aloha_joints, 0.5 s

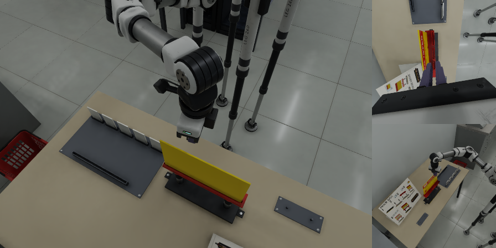R joints -6 108 -84 79 -75 101 -35, 636 412 340, 3 -4 -100, -85 -52 0, 9. Torso joints 667. Base. Camera 833 645 869, -33 -43 -84, -76 64 -3
[-0.103, 1.882, -1.467, 1.373, -1.315, 1.770, -0.612, 0.08, 0.667, 0.000, 0.000, 0.000]

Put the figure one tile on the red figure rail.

[0.257, 1.829, -1.445, 1.864, -1.449, 1.686, -0.968, 0.45, 0.667, 0.000, 0.000, 0.000]
